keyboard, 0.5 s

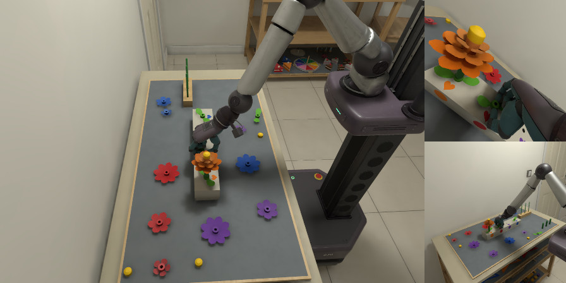R -13 760 674, -1 100 -4, -99 -2 -16, 8, tips 18 30 106, 18 62 107, 6 44 67, -10 41 60, -22 40 54. Base. Camera 819, 1 72 70, 100 -2 0

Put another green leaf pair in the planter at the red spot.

> r8 z4
